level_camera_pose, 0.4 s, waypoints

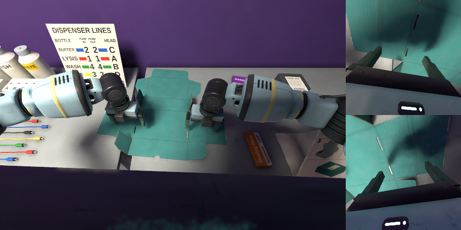R 118 538 306, -5 100 1, 99 6 -10, 110. L -186 536 327, 0 100 0, 100 0 -9, 110. Base. Head 2 56. Camera 590, 0 83 56, 100 0 0
R530635326495600501599506490110 L453634332500600500600500491110 B500500500 E500500

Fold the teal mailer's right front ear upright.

R528639308495600500599505490110 L452638314501600499600499491110
